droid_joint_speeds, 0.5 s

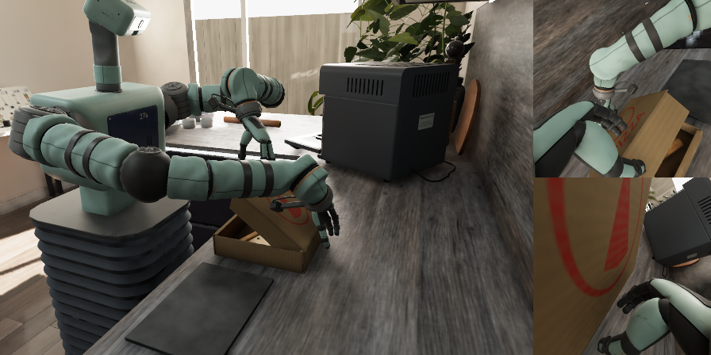R joints 84 30 -75 57 123 -56 -46, 622 -8 40, 27 -1 -96, 1 100 -1, 46, tips 13 9 105, 17 68 105, 4 68 105. L joints 89 46 -59 117 102 -97 106, 428 1 189, -18 -16 -97, -94 31 12, 46, tips 13 -10 104, 18 -69 106, 4 -68 105. Torso joints 271. Base. Camera 763 -748 456, -35 87 -34, 93 37 -1

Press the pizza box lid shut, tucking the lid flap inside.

[-0.01, 0.07, -0.03, 0.15, -0.06, 0.05, 0.08, 0.43, 0.000, 0.000, 0.000, 0.000, 0.000, 0.000, 0.000, 0.000, 0.000, -0.10, -0.01, -0.08, 0.19, -0.31, 0.01, 0.16, 0.43, 0.000, 0.000, 0.000, 0.000, 0.000, 0.000, 0.000, 0.000, 0.000, 0.000, 0.000, 0.000, 0.000]
